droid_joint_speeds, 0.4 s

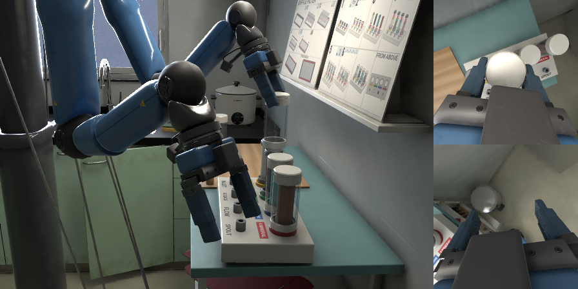R joints 42 -5 127 -1 -94 1, 377 -485 202, 34 -32 -88, -68 -73 0, 94. L joints -32 23 113 0 -107 0, 531 -69 317, 41 -27 -87, -54 -84 0, 60. Torso joints 824. Base. Camera 310 -1028 486, 7 96 -28, 100 -7 2

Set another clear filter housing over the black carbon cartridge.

[-0.01, 0.00, 0.00, 0.00, 0.00, 0.00, 0.00, 0.01, -0.04, -0.02, 0.01, 0.05, -0.01, 0.43, 0.000, 0.000, 0.000, 0.000]
